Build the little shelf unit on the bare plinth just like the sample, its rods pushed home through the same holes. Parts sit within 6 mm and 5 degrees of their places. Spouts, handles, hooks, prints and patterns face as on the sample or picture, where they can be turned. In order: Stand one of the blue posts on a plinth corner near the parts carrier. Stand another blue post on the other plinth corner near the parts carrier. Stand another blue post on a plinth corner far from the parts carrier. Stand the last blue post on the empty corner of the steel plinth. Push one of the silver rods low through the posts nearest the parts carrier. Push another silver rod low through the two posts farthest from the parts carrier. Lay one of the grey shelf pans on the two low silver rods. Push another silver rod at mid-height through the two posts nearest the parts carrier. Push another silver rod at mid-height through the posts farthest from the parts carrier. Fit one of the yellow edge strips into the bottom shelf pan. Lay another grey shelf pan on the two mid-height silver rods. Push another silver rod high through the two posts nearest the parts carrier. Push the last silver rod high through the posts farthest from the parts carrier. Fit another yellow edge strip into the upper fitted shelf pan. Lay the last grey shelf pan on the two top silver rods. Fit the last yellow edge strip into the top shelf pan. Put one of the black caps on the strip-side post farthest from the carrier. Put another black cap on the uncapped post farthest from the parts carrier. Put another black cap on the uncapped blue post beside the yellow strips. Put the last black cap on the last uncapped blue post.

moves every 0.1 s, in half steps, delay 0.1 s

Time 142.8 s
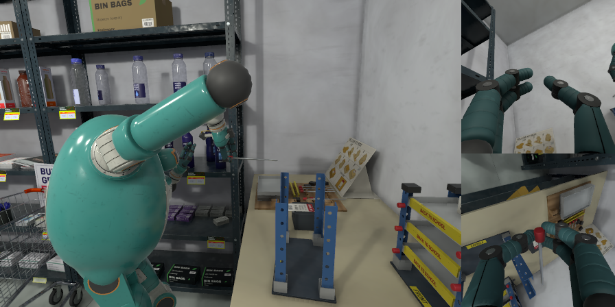C512 R498553477529584546524447582005t500489644i512512646m488510646e490491374 L457552540555417488521527406015t500517645i512485646m488485646e358587571

B481494431
B483495437
B484495442
B486495449
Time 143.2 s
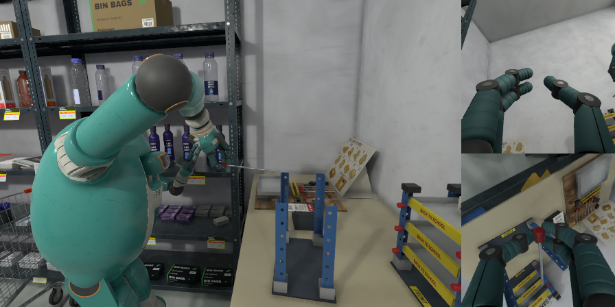C512 R492553453538584539540447575005t500489644i512512646m488510646e464491355 L465552523551417477501527404015t500517645i512485646m488485646e373587574

B488496457
B490497465
B492498473
B495498482
